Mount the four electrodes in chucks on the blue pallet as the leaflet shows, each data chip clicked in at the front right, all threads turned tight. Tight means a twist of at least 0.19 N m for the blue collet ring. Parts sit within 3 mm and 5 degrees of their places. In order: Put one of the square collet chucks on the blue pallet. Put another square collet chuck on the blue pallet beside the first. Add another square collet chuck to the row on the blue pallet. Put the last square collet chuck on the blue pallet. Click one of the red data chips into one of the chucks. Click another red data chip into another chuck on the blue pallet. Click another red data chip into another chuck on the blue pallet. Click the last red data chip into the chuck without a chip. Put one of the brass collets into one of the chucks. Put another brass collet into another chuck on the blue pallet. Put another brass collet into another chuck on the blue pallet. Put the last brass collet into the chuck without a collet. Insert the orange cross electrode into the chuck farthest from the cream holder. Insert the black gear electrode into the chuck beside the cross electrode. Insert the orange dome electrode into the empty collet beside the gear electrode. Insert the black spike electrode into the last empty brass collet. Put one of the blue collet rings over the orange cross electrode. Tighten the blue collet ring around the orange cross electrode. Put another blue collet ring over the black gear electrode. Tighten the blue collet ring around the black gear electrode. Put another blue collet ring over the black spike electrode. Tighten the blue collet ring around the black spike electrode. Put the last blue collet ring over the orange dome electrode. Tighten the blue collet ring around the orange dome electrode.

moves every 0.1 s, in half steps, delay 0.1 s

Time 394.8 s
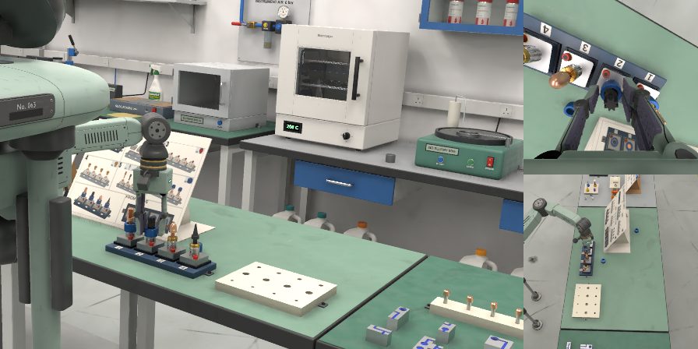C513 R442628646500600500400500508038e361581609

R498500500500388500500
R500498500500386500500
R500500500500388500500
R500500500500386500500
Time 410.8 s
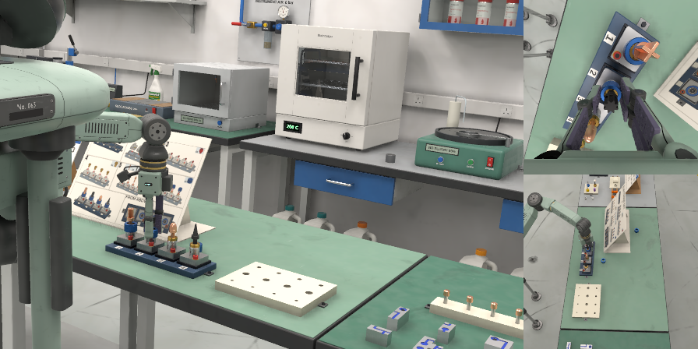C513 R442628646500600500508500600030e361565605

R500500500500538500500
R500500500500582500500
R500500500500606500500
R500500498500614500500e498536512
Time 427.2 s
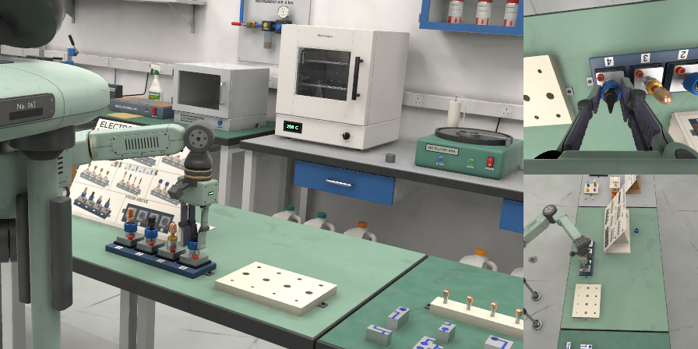C513 R471628627500600500422500563030e382582617

hold
R500500500500496500500
R500502500500462500500
R500502500500420500500
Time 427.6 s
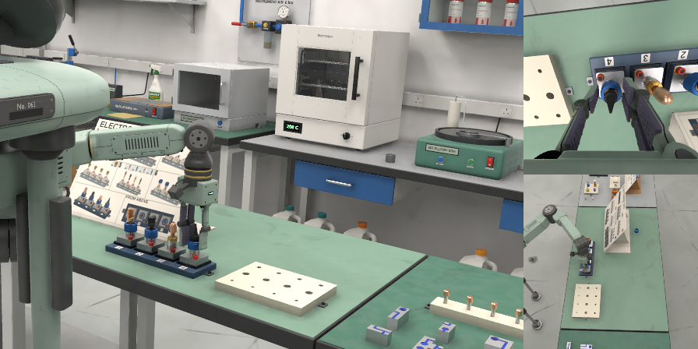C513 R471628627500600500419500559038e382581617

R500502500500396500500
R500500500500388500500
R500500502500388500500
R500500502500386500500
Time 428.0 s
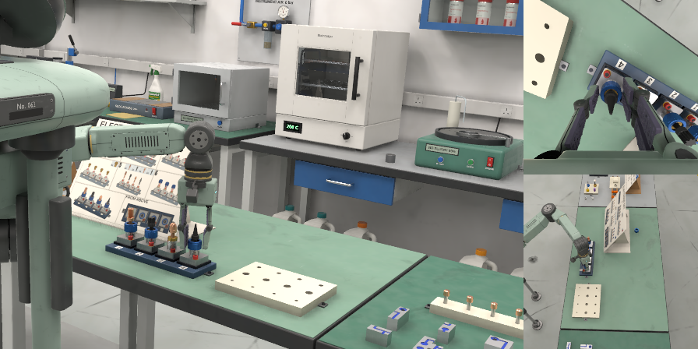C513 R471628627500600500400500498038e382578617

R500500500500388500500
R500500500500388500500
R498500500500386500500
R498500500500388500500
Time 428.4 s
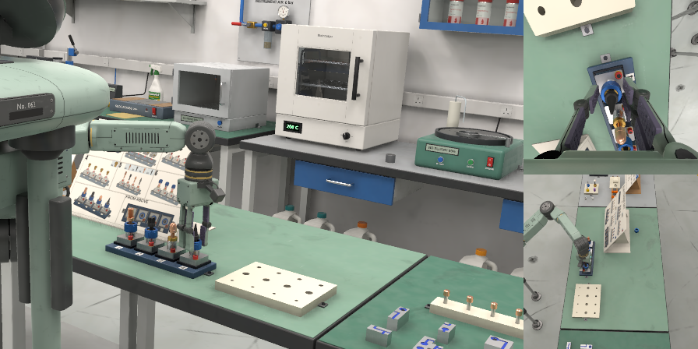C513 R471628627500600500443500418038e381571615

R500500500500388500500
R500500500500388500500
R500500500500388500500e498500500
R500500500500386500500
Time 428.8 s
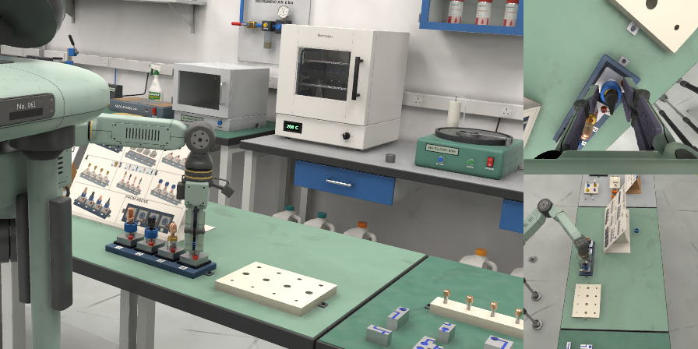C513 R470628627499600500521500402038e382566613

R500502500500386500500e498502500
R500498500502388500500e498508502
R500500500500386500500
R500500500500388500500e500492498
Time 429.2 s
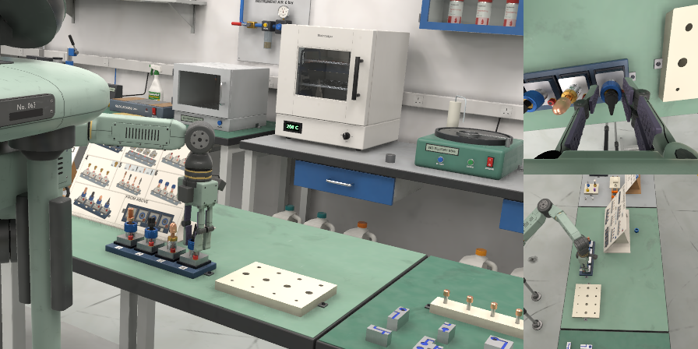C513 R470628627500600500581500442038e381567614

R500500500500388500500e498504502
R500500498500386500500
R500500500500388500500e500506502
R500498500500386500500e500506502
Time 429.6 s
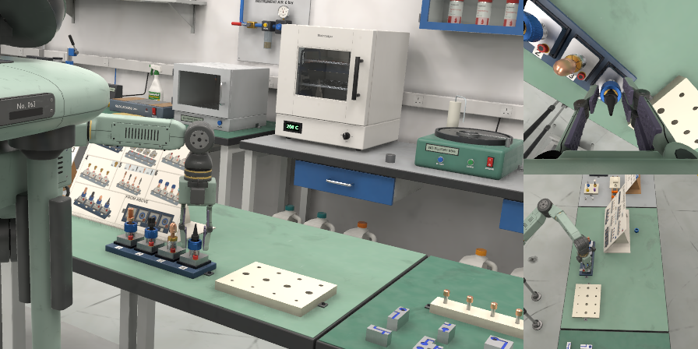C513 R470628627500600500595500532038e381566613

R500502500500388500500
R500500500500392500500
R500500498500424500500
R500500500500470500500
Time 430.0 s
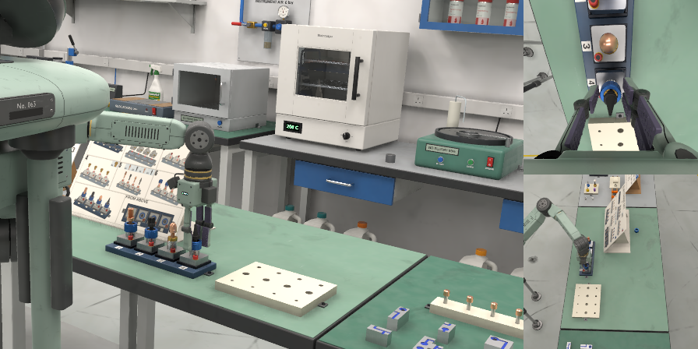C513 R470628627500600500544500590038e381562612

R500500500
R500500500500500500483
hold
hold
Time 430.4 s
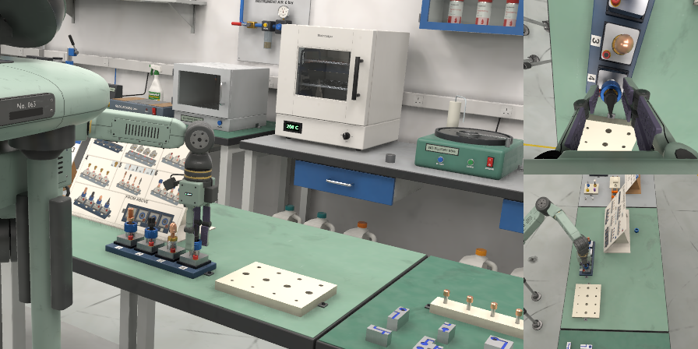C513 R470628627500600500538500592037e381562612

hold
hold
hold
R500500500500504500500
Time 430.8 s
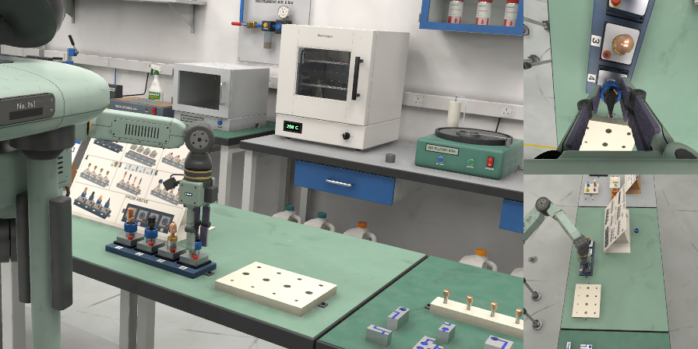C513 R470628627500600500538500592030e381562612

R500500500500538500500
R500500500500582500500
R500500500500606500500
R500500500500612500500e498536512
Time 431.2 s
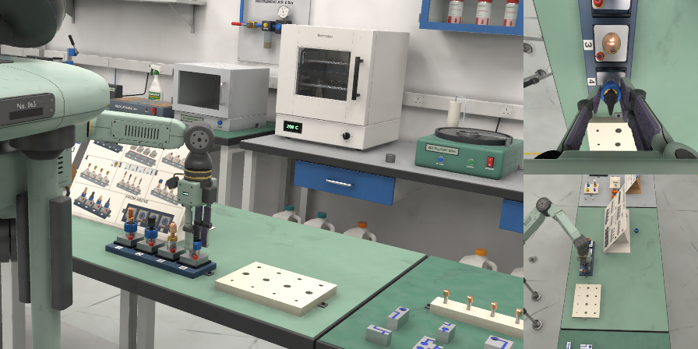C513 R470628627500600500571500570030e381566613

R500500500500612500500
R500500500500614500500
R500500500500612500500
R500500500500614500500
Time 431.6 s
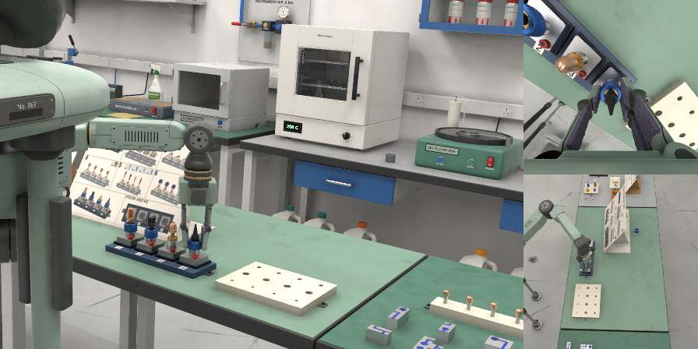C513 R470628627500600500600500506030e381571615

R500500500500612500500
R500500500500612500500
R500500500500614500500e503528506
R500500500500614500500
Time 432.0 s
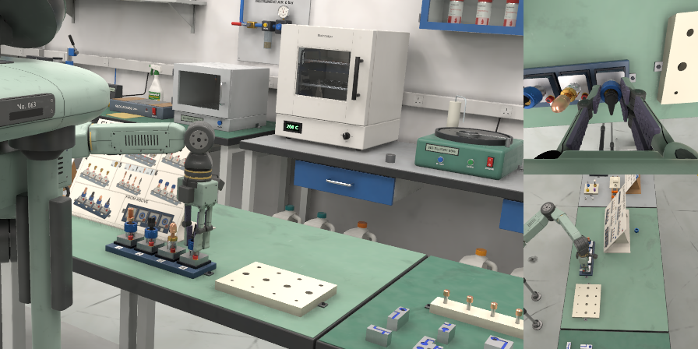C513 R470628627500600500564500423030e381578617

R500500500500612500500
R500500500500614500500
R500500500500614500500e502508502
R500500500500614500500e498488498
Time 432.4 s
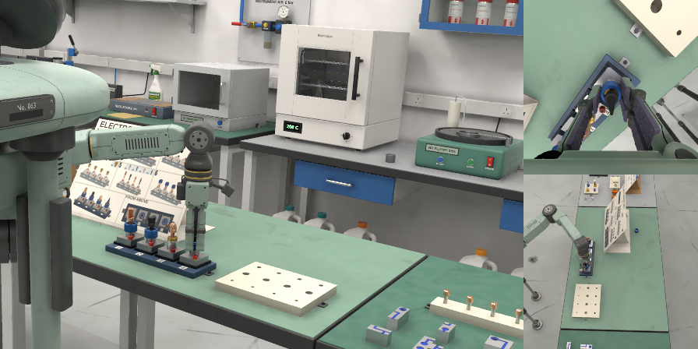C513 R471628627500600500485500401030e382582617

R500500500500610500500
R500500500500614500500
R500500500500614500500
R500500500500614500500e498490498
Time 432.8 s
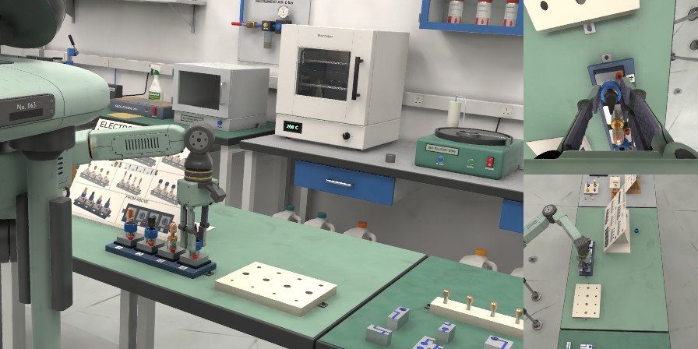C513 R471628627500600500417500444030e382583618

R500500500500612500500
R500500500500612500500
R500500500500614500500
R500500498500612500500e496488498
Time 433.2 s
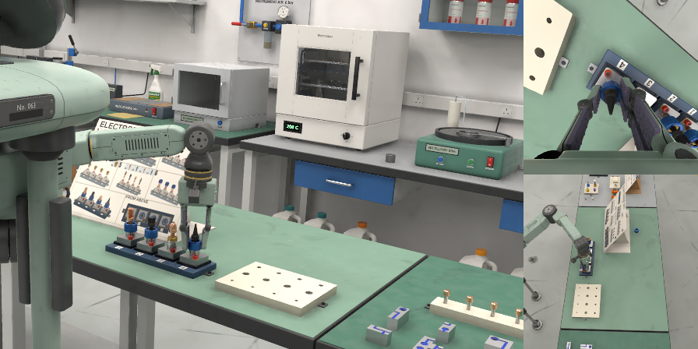C513 R471628627500600500401500512030e382582618

R500500500500576500500e497476496
R500500500500532500500
hold
hold
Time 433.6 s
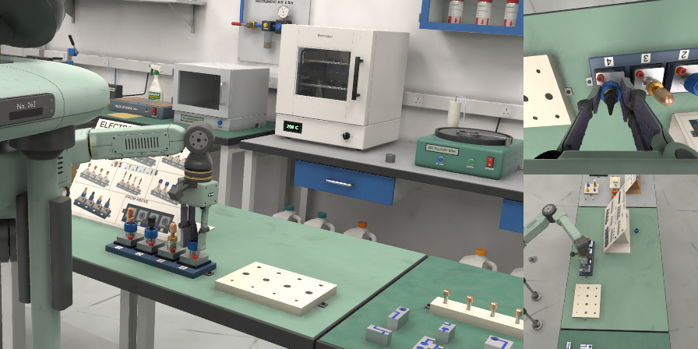C513 R471628627500600500422500563030e382580617

R500500500500500500510
R500500500500500500508
hold
hold
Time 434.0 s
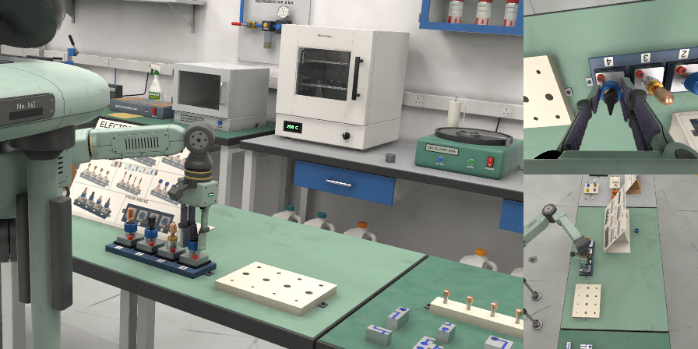C513 R471628627500600500423500563037e382580617

R500500500500496500500
R500500500500462500500
R500500500500418500500
R500500500500394500500
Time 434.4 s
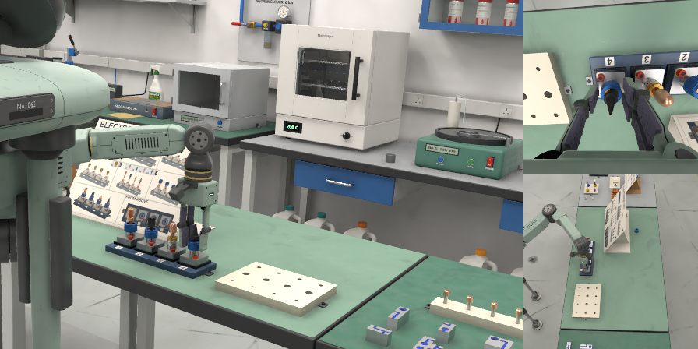C513 R471628627500600500412500547038e382579617

R500500500500390500500
R500500500500388500500
R500500502500388500500
R500498502500386500500
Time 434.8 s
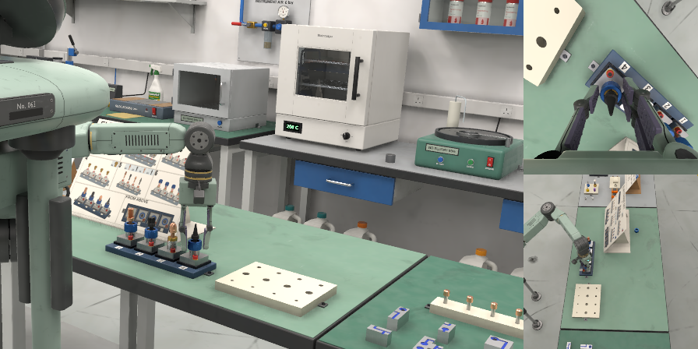C513 R471629627500600500405500468038e381573616

R500498500500386500500
R498500500500388500500
R500500500500386500500
R500500500500388500500e499488496
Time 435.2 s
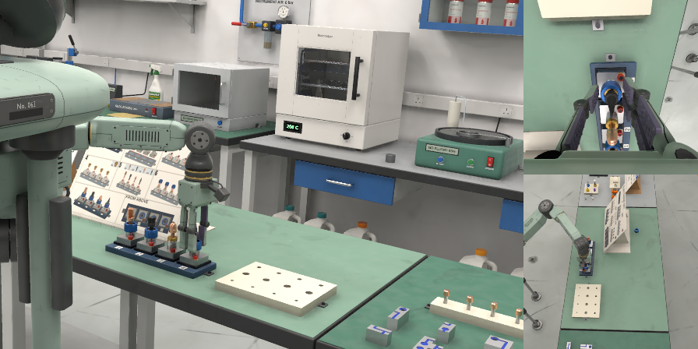C513 R470628628500600500461500408038e381567614

R500500500500388500500e498496498
R498500500500390500500
R500500500500386500500e500500500
R500500498500388500500e500506502
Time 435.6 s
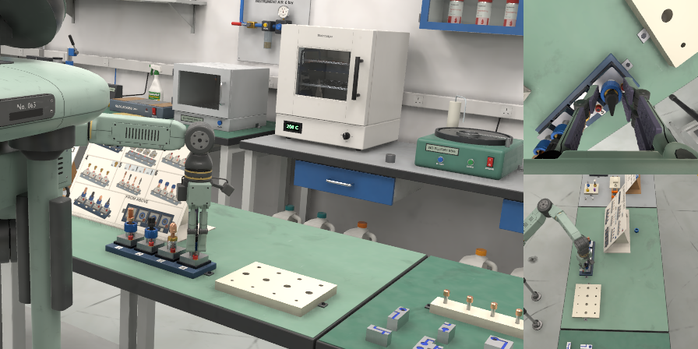C513 R470628628500600500533500406038e381565613

R500502500500390500500e500500500
R500500500500388500500e500504502
R500498500500386500500
R500500500500386500500e500502500
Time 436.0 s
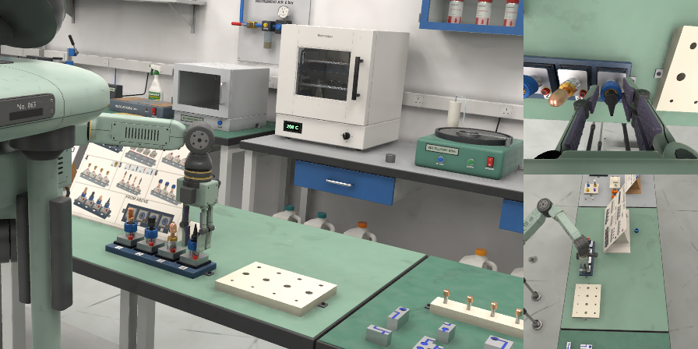C513 R471628627500600500595500469038e381566613

R500500500500386502500e500506502
R500500498500386500500
R500500498500386500500e500500500
R500500500500388500500e500506502
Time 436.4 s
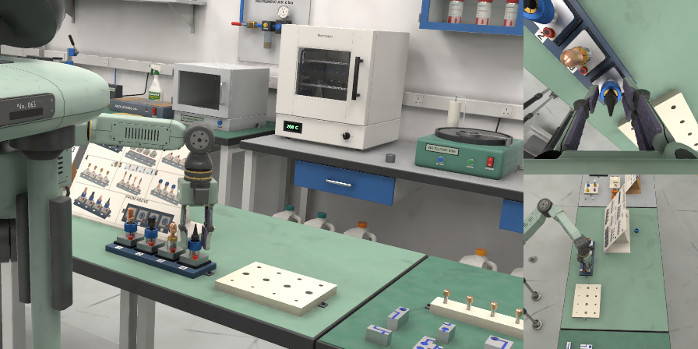C513 R470628627500600500591500541038e381565613

R500502502500390500500
R500500500500424500500
R500498498500468500500
hold
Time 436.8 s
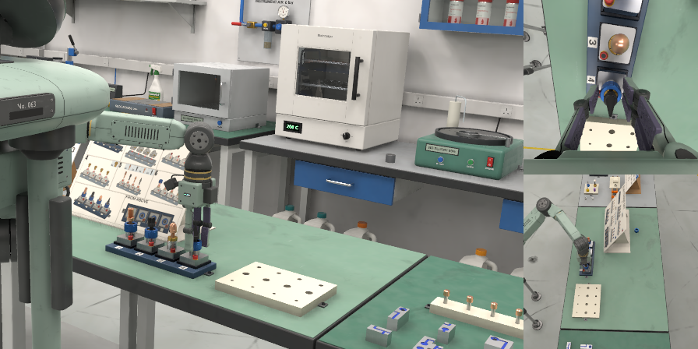C513 R470629627500600500541500591038e381564612

R500500500500500500483
R500500500
hold
hold
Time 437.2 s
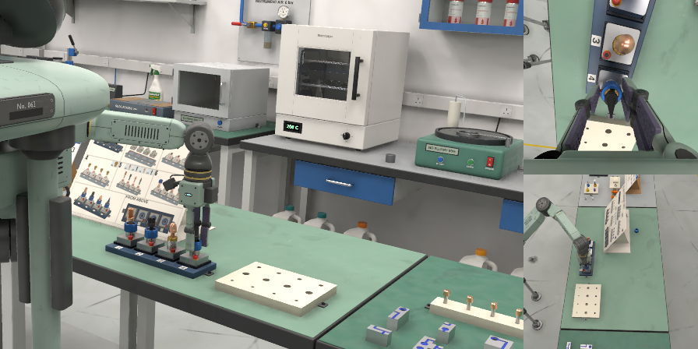C513 R470628627500600500538500593031e381563612

hold
hold
R500500500500504500500
R500500500500538500500
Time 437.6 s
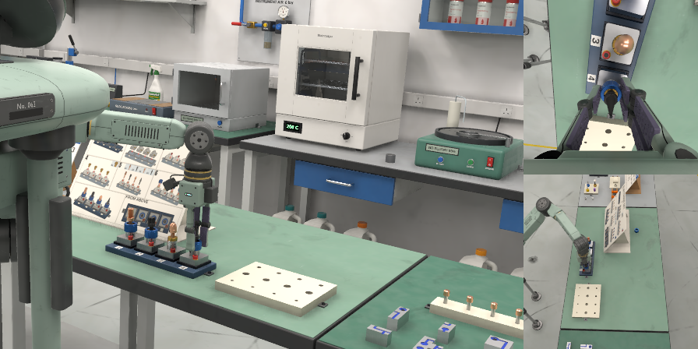C513 R470628627500600500538500592030e381563612

R500500500500582500500
R500500500500608500500
R500500500500612500500e498538512
R500500500500612500500
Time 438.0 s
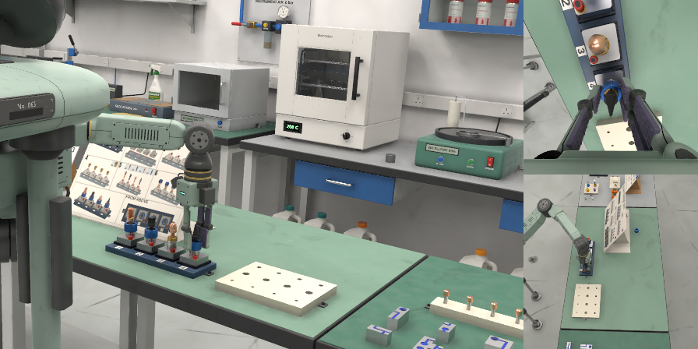C513 R470628627500600500583500555030e381569614

R500500500500614500500
R500500500500614500500
R500500500500614500500
R500500500500614500500
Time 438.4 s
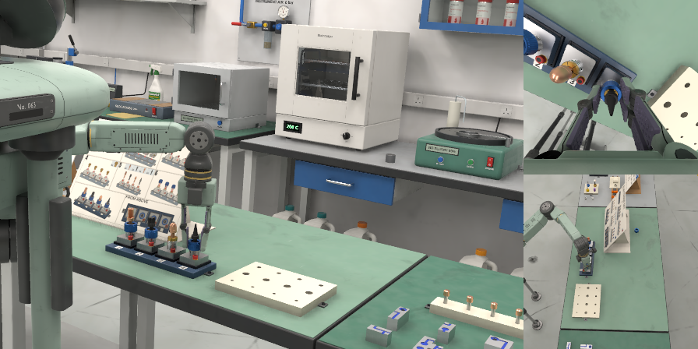C513 R470628627500600500599500485030e381574616

R500500500500614500500
R500500500500614500500
R500500500500614500500
R500500500500612500500e507528507
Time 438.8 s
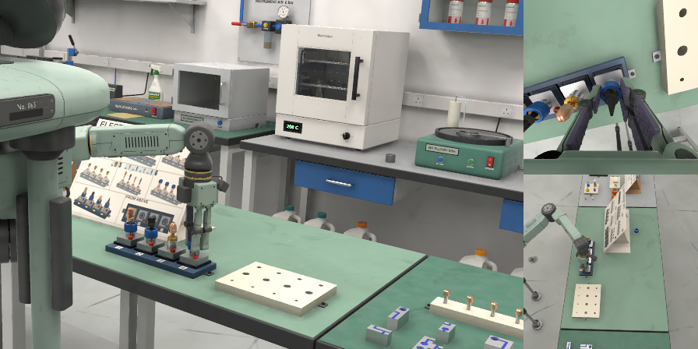C513 R470628628500600500555500417030e382579617

R500500500500612500500
R500500500500612500500e500490498
R500500500500612500500
R500500500500614500500
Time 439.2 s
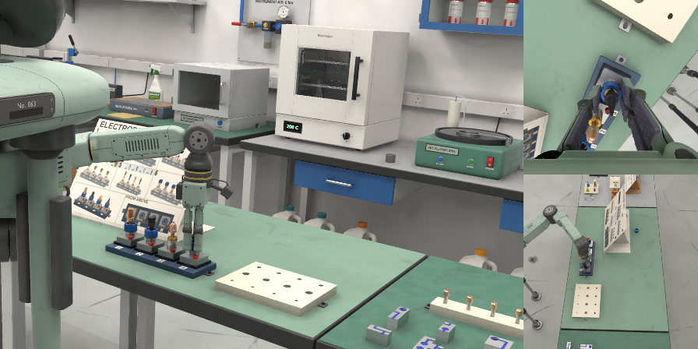C513 R471629628500600500466500406030e382581617

R500500500500614500500
R500500500500614500500e500500500
R500500500500616500500e500486498
R500500500500614500500
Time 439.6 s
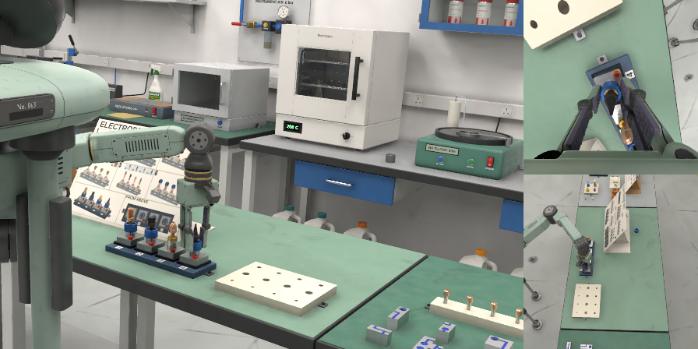C513 R471629627500600500407500463030e382582617

R500500500500608500500
R500500500500574500500
R500500500500532500500
hold
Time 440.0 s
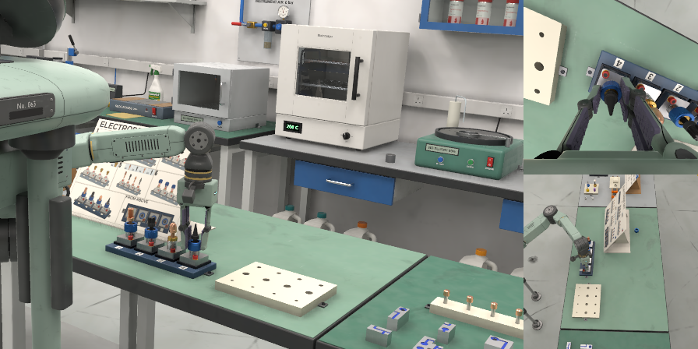C513 R471629627500600500403500526030e382583618

hold
R500500500500500500510
R500500500500500500508
hold
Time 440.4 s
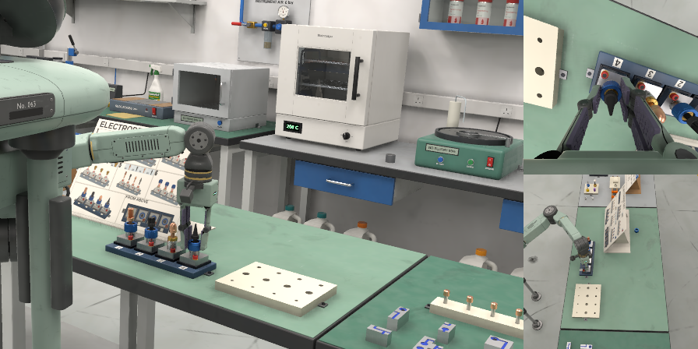C513 R471629627500600500404500527032e382583618

hold
R500500500500498500500
R500500500500462500500
R500500500500418500500
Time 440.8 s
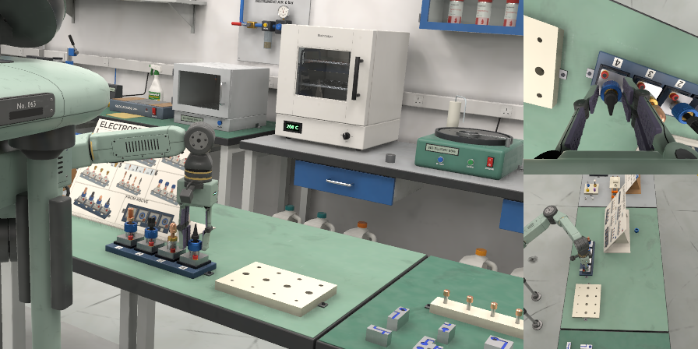C513 R471629627500600500403500524038e382583618

R500500500500392500500
R500500500500390500500
R500500500500388500500
R498500500500388500500
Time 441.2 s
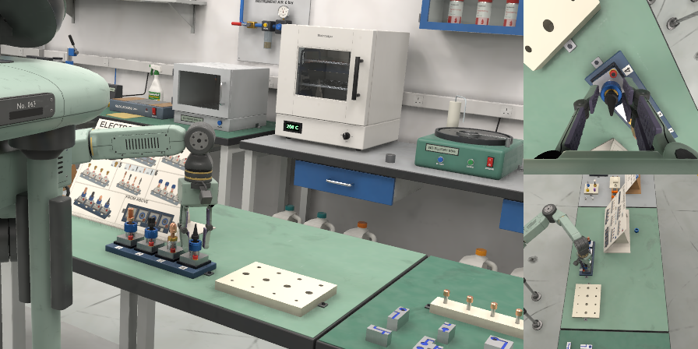C513 R471629627500600500409500458038e382580617

R500498502500388500500
R500500500500388500500
R500500500500386500500
R498500500500388500500
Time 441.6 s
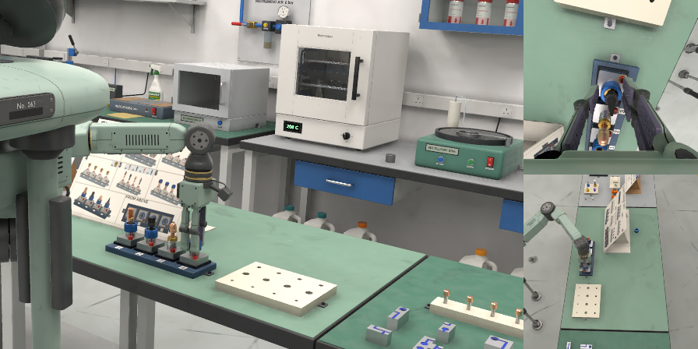C513 R471629627500600500481500402038e381573615

R498500500500388500500
R500500500500388500500
R500500500500386500500
R500498500500386500500e501490496
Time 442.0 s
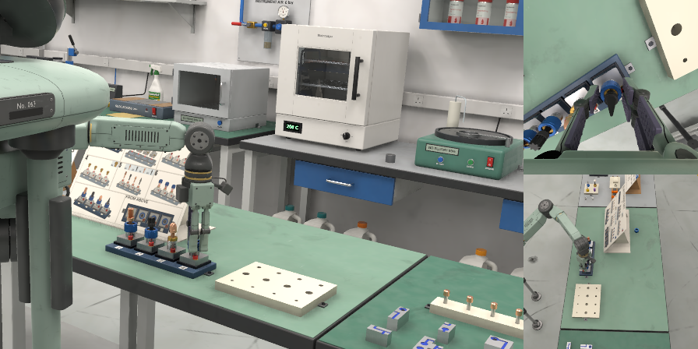C513 R470629627500600500550500414038e381568614

R500500500500386500500e498500500
R500500500500388500500
R500500500500386500500e500502500
R500500498500386500500e500506502
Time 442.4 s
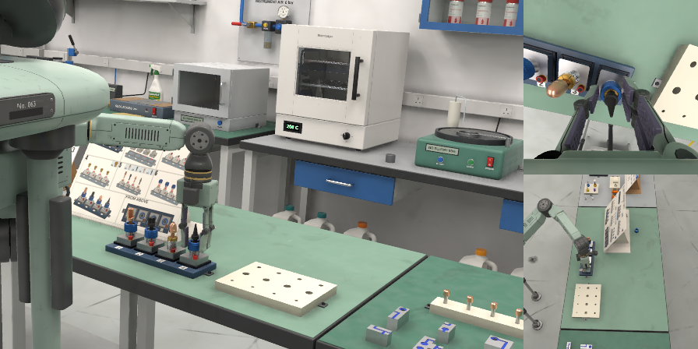C513 R470629627500600500600500491038e381566613

R500502500500388500500e499512504
R500498500500388500500e500504502
R500500498500390500500
R500500500500390500500
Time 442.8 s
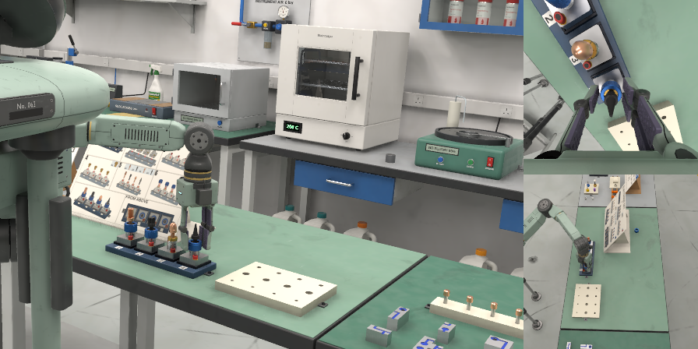C513 R470629627500600500581500559038e381567614

R500500500500424500500
R500498500500468500500
R500500500
R500500500500500500483
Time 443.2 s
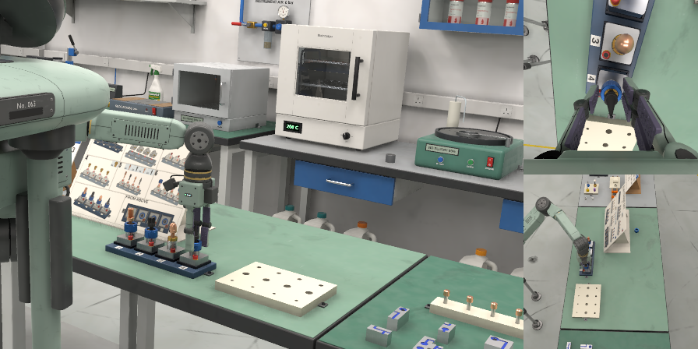C513 R470629627500600500538500592038e381562612

hold
hold
hold
hold
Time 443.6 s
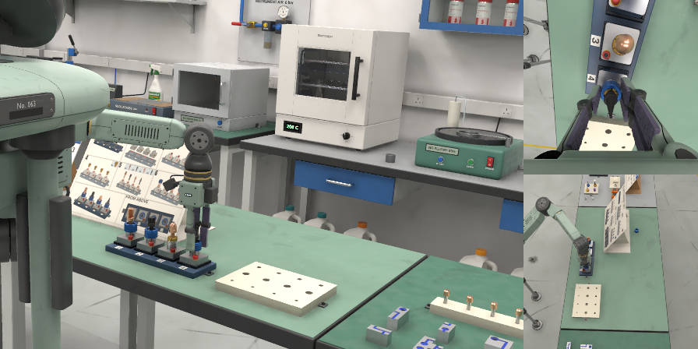C513 R470629627500600500538500592030e381562612

hold
R500500500500504500500
R500500500500538500500
R500500500500582500500e498534512
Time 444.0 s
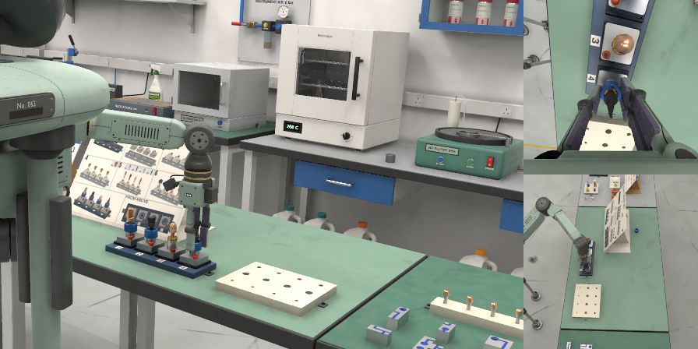C513 R470629627500600500542500591030e381563612

R500500500500606500500
R500500500500614500500
R500500500500612500500
R500500500500614500500
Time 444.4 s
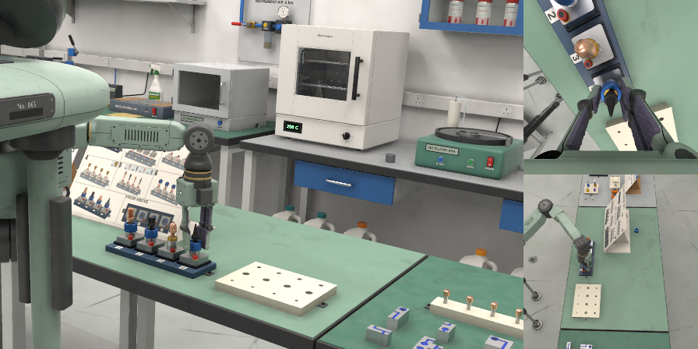C513 R470629627500600500589500546030e381569614

R500500500500612500500
R500500500500614500500
R500500500500612500500
R500500500500612500500
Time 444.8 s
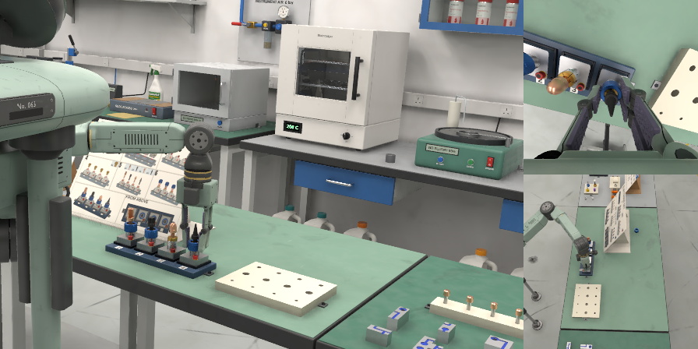C513 R470629627500600500593500464030e381575616

R500500500500614500500
R500500500500614500500e503528506
R500500500500614500500
R500500500500612500500
